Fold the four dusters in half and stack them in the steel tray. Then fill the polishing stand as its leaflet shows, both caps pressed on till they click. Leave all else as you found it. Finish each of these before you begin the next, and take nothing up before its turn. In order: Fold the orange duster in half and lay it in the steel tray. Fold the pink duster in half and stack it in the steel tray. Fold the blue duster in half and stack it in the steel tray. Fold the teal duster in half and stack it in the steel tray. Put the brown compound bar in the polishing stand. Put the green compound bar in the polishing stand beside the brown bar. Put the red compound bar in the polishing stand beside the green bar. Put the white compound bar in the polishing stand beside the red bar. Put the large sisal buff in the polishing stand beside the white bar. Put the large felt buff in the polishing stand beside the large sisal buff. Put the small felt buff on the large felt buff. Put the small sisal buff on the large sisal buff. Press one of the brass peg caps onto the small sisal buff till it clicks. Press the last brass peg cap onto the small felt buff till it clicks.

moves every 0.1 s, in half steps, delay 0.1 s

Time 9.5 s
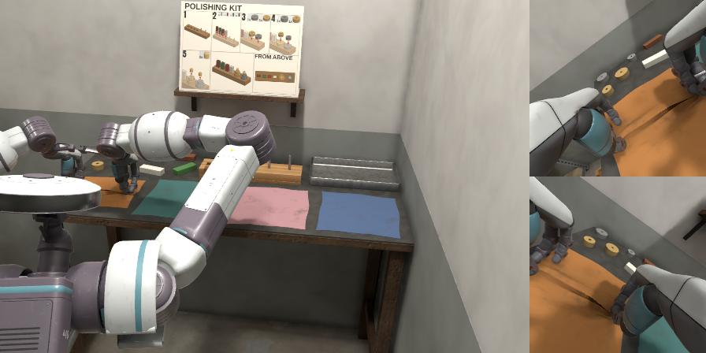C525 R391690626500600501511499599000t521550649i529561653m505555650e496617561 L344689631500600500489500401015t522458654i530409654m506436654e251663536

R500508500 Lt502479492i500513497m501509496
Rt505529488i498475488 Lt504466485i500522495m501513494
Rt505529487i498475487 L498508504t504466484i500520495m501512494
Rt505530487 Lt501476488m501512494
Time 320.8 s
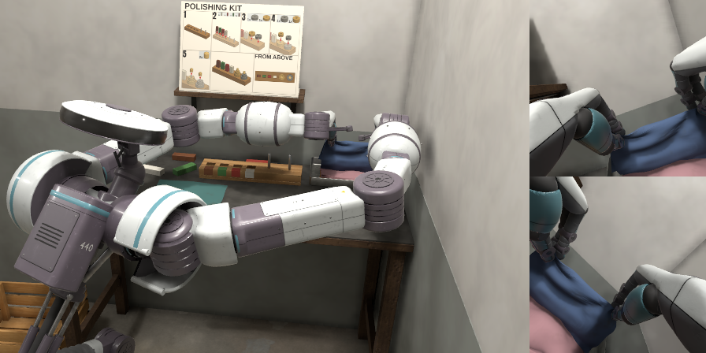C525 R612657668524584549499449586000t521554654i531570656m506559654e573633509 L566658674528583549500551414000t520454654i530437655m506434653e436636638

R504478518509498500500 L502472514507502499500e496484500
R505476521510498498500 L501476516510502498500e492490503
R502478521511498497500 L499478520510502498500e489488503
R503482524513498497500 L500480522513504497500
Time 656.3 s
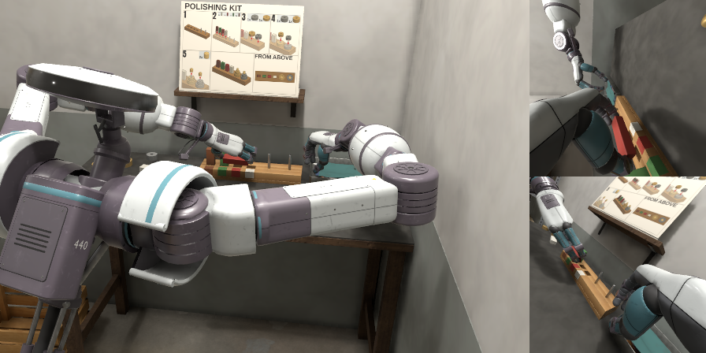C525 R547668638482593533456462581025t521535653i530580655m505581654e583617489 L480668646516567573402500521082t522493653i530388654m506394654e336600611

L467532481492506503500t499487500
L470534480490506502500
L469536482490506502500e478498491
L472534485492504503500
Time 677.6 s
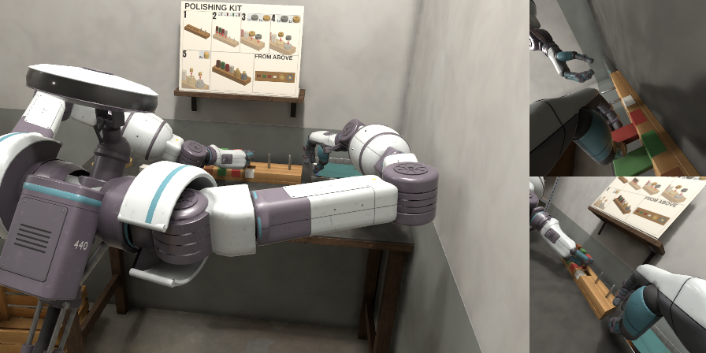C525 R547668638482593533456462581025t521535653i530580655m505581654e583617489 L482674664511525596401500511027t521467653i529419655m506419655e346608615

Li500499500m500499500
L500500500t500502500i500498500m500498500
hold
L501500498t500502500
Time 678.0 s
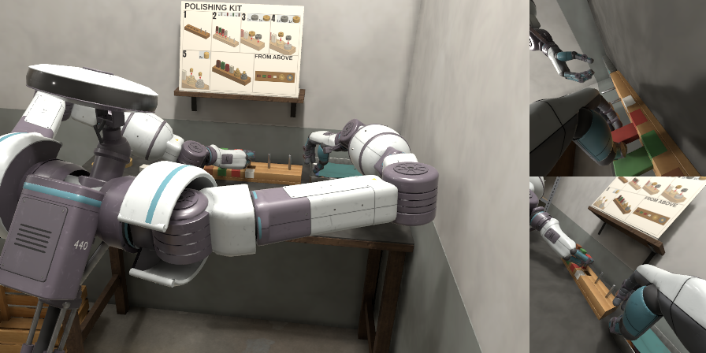C525 R547668638482593533456462581025t521535653i530580655m505581654e583617489 L482674664511525596401500511029t521467653i529417655m506417655e346608615

L499498488t500502500
L498494479
L498492474t500501500
L499492472t500499500m500499500
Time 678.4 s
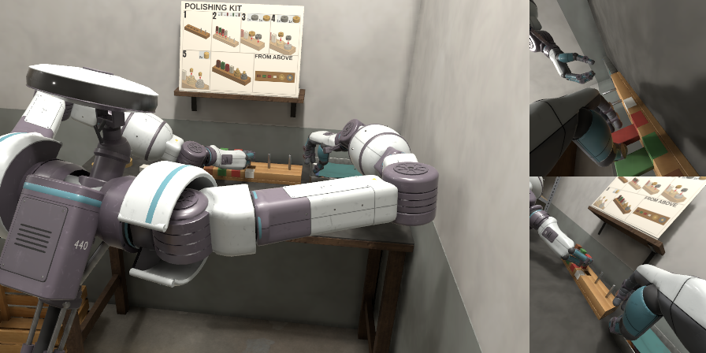C525 R547668638482593533456462581025t521535653i530580655m505581654e583617489 L482673661511525596401500511032t521469653i529416655m506416655e346608615

L499494472
L499494475e503494499
L498496486e503494499
Le500498500
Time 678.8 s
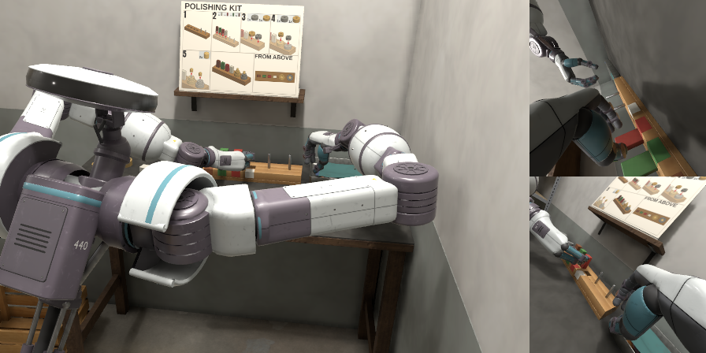C525 R547668638482593533456462581025t521535653i530580655m505581654e583617489 L481672656511525596401500511032t521468653i529416655m506415655e346607614

hold
hold
hold
hold
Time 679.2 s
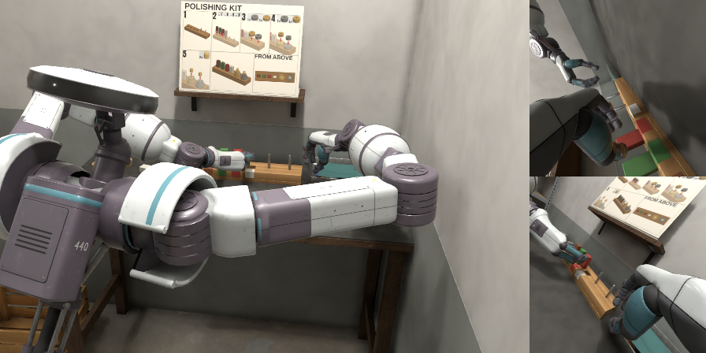C525 R547668638482593533456462581025t521535653i530580655m505581654e583618489 L481672655511525596401500511032t521468653i529416655m506415655e346607614

L493500496498496499500t500504501i500496500m500497500
L485496494494494499500t500507501i500493500m500494500
L472492493489490499500t500508500i500492500m500493499
L463490490485486499500e481472493
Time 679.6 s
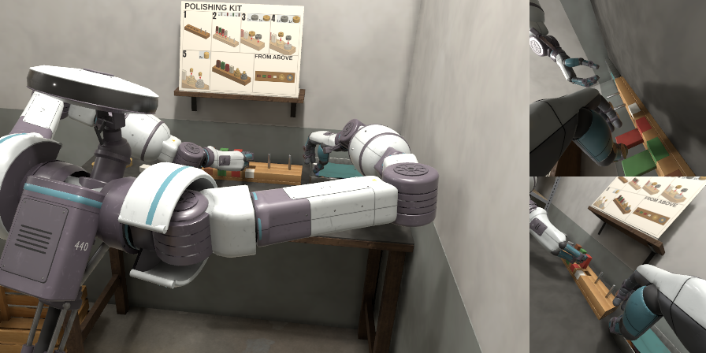C525 R547668638482593533456462581025t521535653i530580655m505581654e583618489 L480671654509527596400501509038t521471654i529413655m506413655e345606614

L455488488480484499500
L452486489478482500500m500499500
L450492488477480502500
L452490493478480500500e475472487
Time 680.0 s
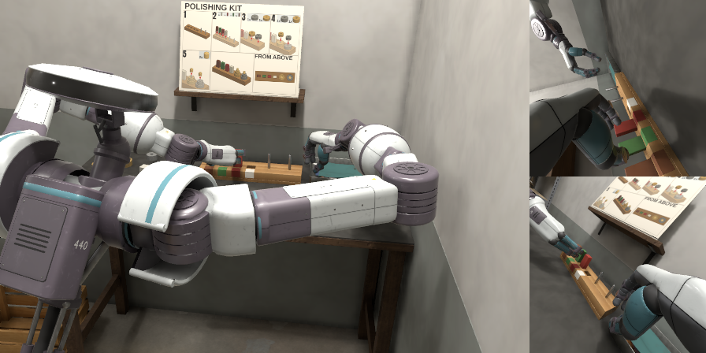C525 R547668638482593533456462581025t521535653i530580655m505581654e583617489 L470670652498540592400502498048t521476653i529408655m506408654e339601612

L453492500477480497500e473476486
L454492506478480495500e466484487
L452498507477480493500e464492486
L455494508479482489500
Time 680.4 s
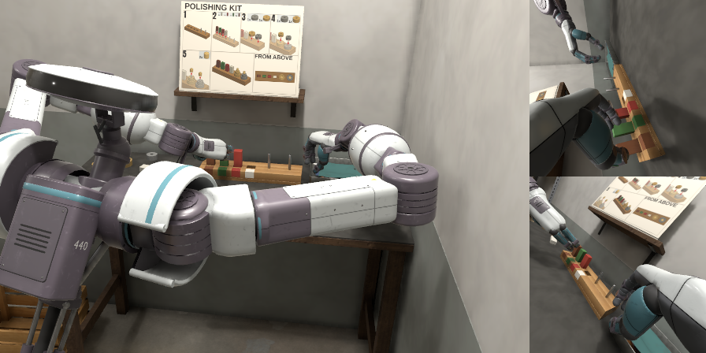C525 R547668638482593533456462581025t521535653i530580655m505581654e583617489 L459669651487555583401501483048t521477653i529408655m506408654e333597609

L455498508479482489500
L455498508480480490500
L454498510480480490500
L455498508479482489500e460496482
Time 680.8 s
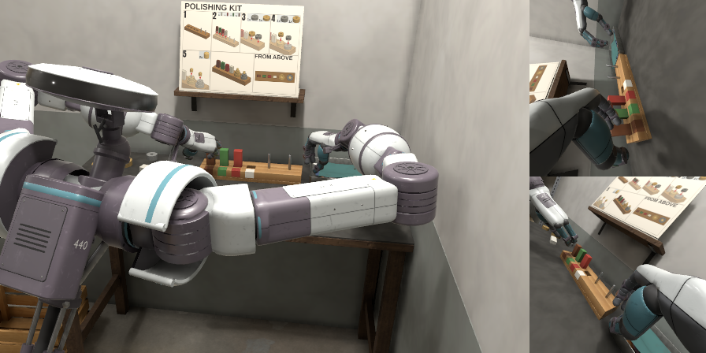C525 R547668638482593533456462581025t521535653i530580655m505581654e583617489 L449669653481568571405505469048t521477653i529408655m506408654e324597606

L455498508479482489500
L454498510480480490500
L456498511480482490500
L456500511479482489500
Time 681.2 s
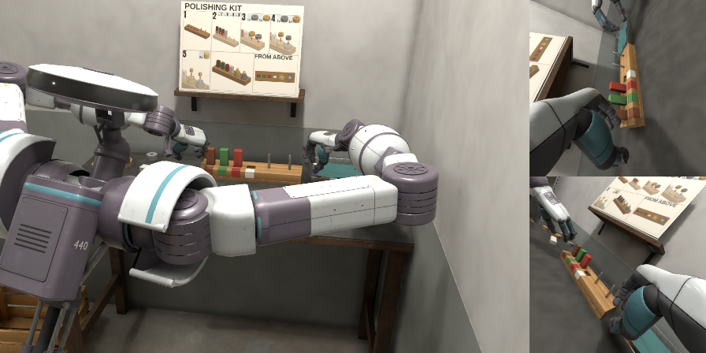C525 R547668638482593533456462581025t521535653i530580655m505581654e583617489 L439669654478580556411507455048t521477653i529408655m506408654e316597602

L457498509479482489500e469500482
L459498510479480489500e471498483
L459500510480480490500e472502484
L459500510480482490500
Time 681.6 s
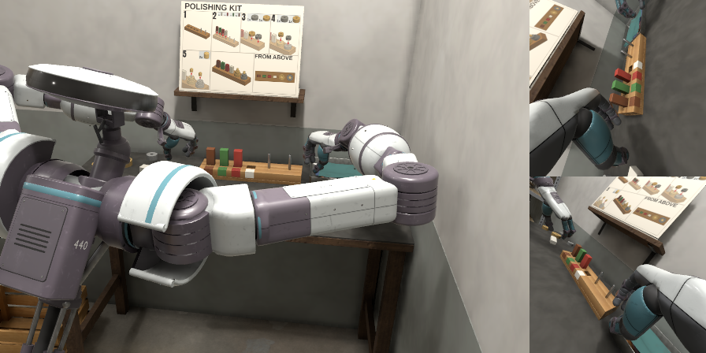C525 R547668638482593533456462581025t521535653i530580655m505581654e583617489 L429669656478589540419505442048t521477653i529408655m506408654e308598599

L458500512479482489500
L458500512479482489500
L459504510482482486500
L458504512486482484500
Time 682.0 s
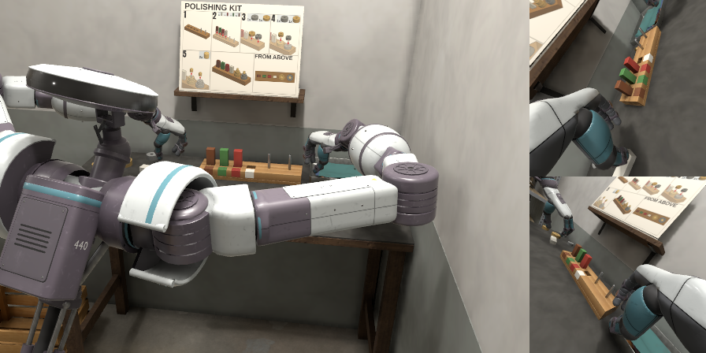C525 R547668638482593533456462581025t521535653i530580655m505581654e583617489 L420669657481596522428502431048t521477653i529408655m506408654e302600595

L457506514487482482500e464512475
L459510515487480482500e465512475
L461514518488480480500
L461520523488482480500
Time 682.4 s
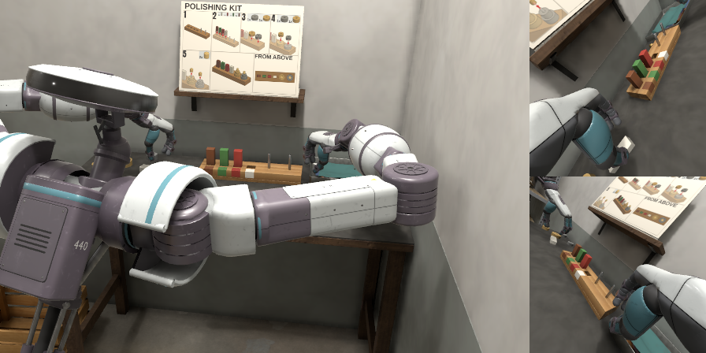C525 R547668638482593533456462581025t521535653i530580655m505581654e583617489 L412671660491599510438502421048t521477653i529408655m506408654e294603590

L461522523488482480500
L462524526488482480500
L462524526489482481500
L465526525489482481500
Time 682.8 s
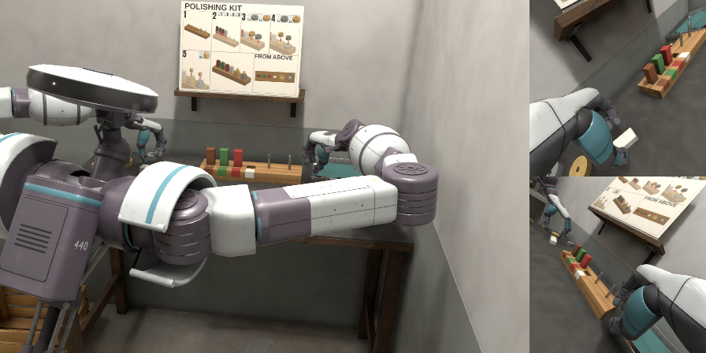C525 R547668638482593533456462581025t521535653i530580655m505581654e583617489 L404675664505600500450503413048t521477653i529408655m506408654e287609585

L468524524489482481500e483514485
L473522522490486484500
L480516517495490488500
L486512511496492494500
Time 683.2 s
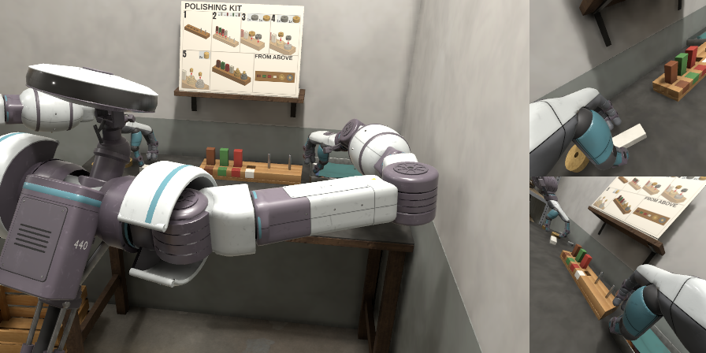C525 R547668638482593533456462581025t521535653i530580655m505581654e583617489 L398680669519598493462501408048t521477653i529408655m506408654e284613582

L493506505497496496500
hold
hold
hold
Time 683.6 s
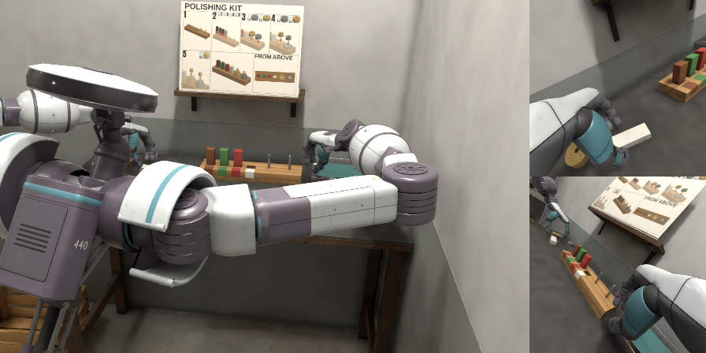C525 R547668638482593533456462581025t521535653i530580655m505581654e583617489 L396682671523597492465500406048t521477653i529408655m506408654e283614581

hold
L500504500
L500508500
L500510500
L500510500
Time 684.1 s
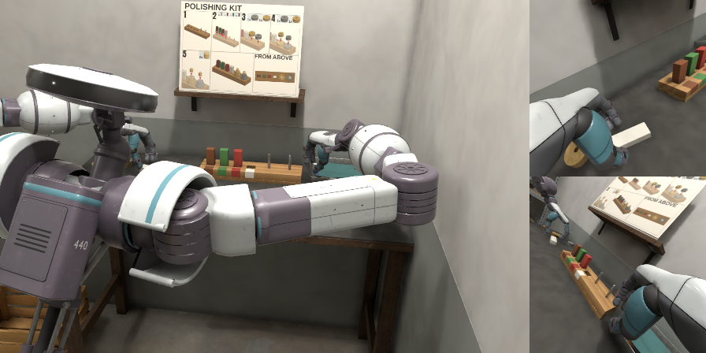C525 R547668638482593533456462581025t521535653i530580655m505581654e583617489 L396683671523597492465500406048t521477653i529408655m506408654e283614581

L500512500
L500512500
L501512498
L501512498
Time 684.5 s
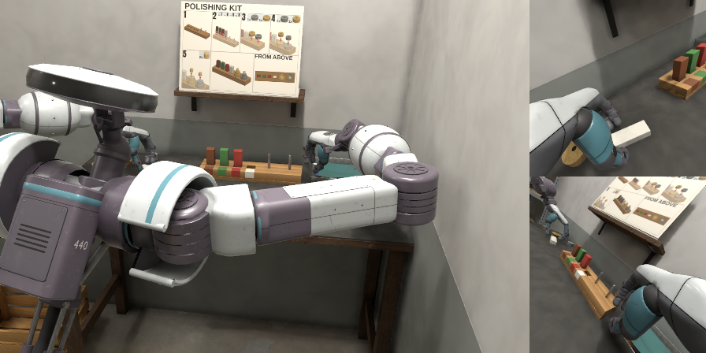C525 R547668638482593533456462581025t521535653i530580655m505581654e583617489 L396685671523597492465500406048t521477653i529408655m506408654e283615582

L500512500
L500510500
L502506501
L502504501
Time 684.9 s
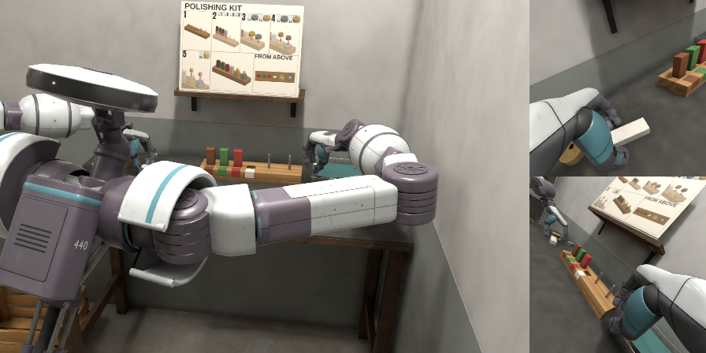C525 R547668638482593533456462581025t521535653i530580655m505581654e583617489 L396688671523597492465500406048t521477653i529408655m506408654e283616582

hold
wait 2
Lt500497500i500504500m500503500
Lt500493500i500508500m500506500
Lt500490500i500510500m500509500
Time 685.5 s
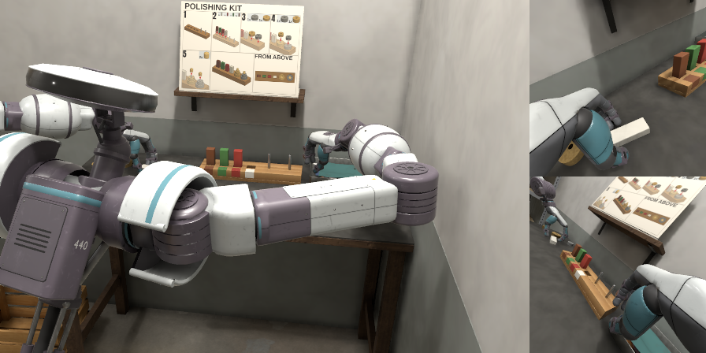C525 R547668638482593533456462581025t521535653i530580655m505581654e583617489 L397688671523597492465500406047t521476653i529408655m506408654e283616582

Lt500489500i500511500m500510500
Lt500490500m500511500
Lt500497500i500502499m500502500
Lt501496498i500504498m500499499
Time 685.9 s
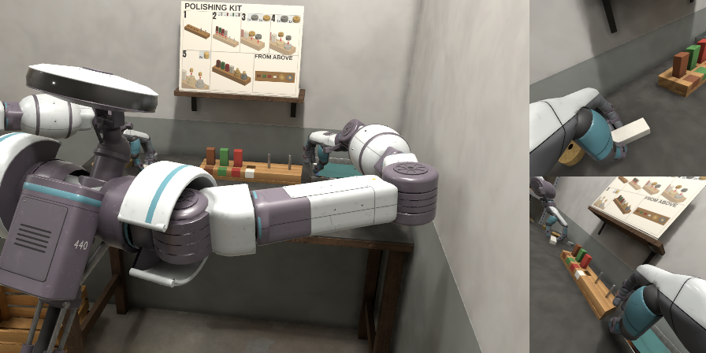C525 R547668638482593533456462581025t521535653i530580655m505581654e583617489 L397688671523597492465500406027t521466653i529419655m506419655e283616582

Lt501489496i500509497m500500498
Lt502484495i500512497m500504498
hold
Lt502484496i500513497m500506499
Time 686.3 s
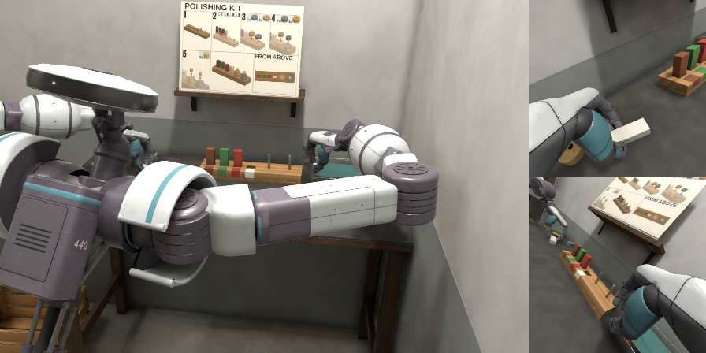C525 R547668638482593533456462581025t521535653i530580655m505581654e583617489 L397688671523597492465500406025t521465652i530420654m506418654e283616582

hold
hold
hold
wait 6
L502490496501500503500
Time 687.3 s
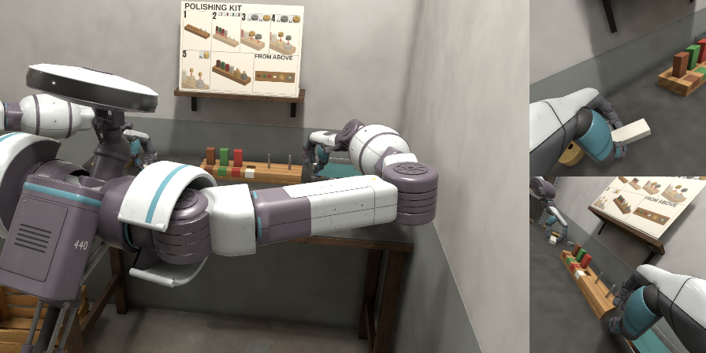C525 R547668638482593533456462581025t521535653i530580655m505581654e583617489 L397688671523597492465500406025t521465652i530420655m506419654e283616582

L504480493502502505500
L510468489503504508500e503482504
L514460485503506511500e509478505
L521458481504508513500e508478506
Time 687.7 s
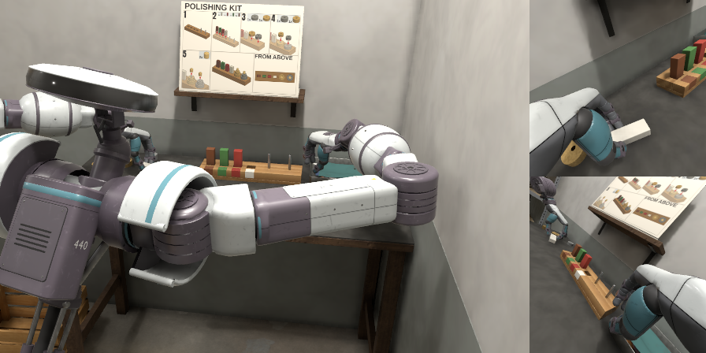C525 R547668638482593533456462581025t521535653i530580655m505581654e583617489 L397684670519598493464500407025t521465652i530420655m506419654e284614582

L525462477506510514500e512478508
L531466475510514516500
L536472474511516517500
L541476472513518518500
